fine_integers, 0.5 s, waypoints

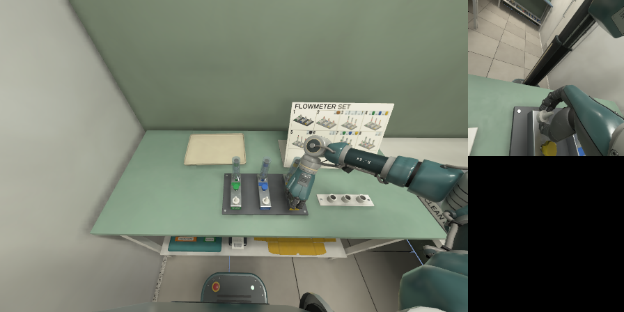R 384 -237 908, -1 -1 -100, -87 49 1, 18, tips 11 30 124, 25 62 125, 6 64 124, -10 42 56, -22 42 51. Base. Camera 130 -6 1476, 64 2 -77, 2 -100 -1
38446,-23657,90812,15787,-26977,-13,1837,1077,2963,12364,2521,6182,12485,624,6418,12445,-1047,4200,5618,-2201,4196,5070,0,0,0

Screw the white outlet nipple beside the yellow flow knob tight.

38466,-23518,90854,16300,-26674,-23,326,1845,4467,11960,2228,5418,12263,627,5956,12305,-1047,4297,5521,-2159,4197,5052,3,20,14
